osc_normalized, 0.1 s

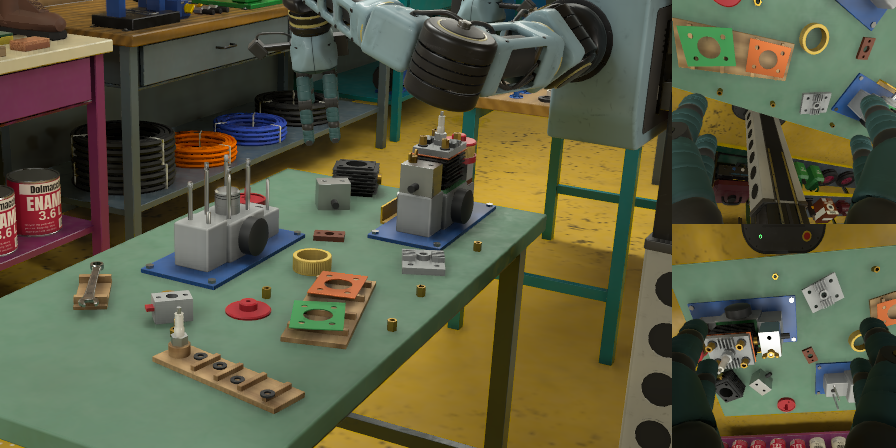R 285 2 326, 0 0 -100, 0 100 0, 112, tips 19 -66 131, 19 66 131, -19 66 131, -19 -66 131. L 375 351 299, 1 -27 -96, 53 -82 23, 112, tips 19 66 131, 19 -66 131, -19 -66 131, -19 66 131. Base. Camera -436 1656 648, 49 -81 -32, -85 -52 3

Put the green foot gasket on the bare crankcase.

[0.000, 0.000, 0.000, 0.000, 0.000, 0.000, -1.00, 0.000, 0.000, 0.000, 0.000, 0.000, 0.000, 0.000, 0.000, 0.000, 0.000, 0.000, 0.000, 0.025, -0.078, -0.014, 0.026, 0.018, 0.007, -1.00, 0.000, 0.000, 0.000, 0.000, 0.000, 0.000, 0.000, 0.000, 0.000, 0.000, 0.000, 0.000, 0.000, 0.000, 0.000]
